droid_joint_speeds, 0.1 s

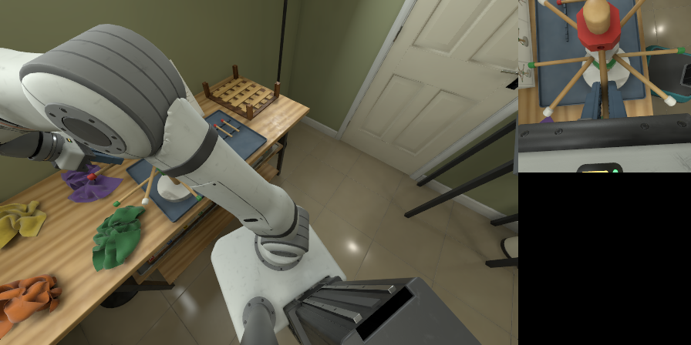R joints -52 25 86 -27 87 -52, 450 333 280, 19 -50 -85, -94 -35 0, 9. Torso joints 505. Base. Camera -14 117 673, 48 -26 -84, -47 -88 0

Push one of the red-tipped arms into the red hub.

[0.01, -0.02, 0.03, -0.01, -0.02, 0.00, 0.94, 0.000, 0.000, 0.000, 0.00]
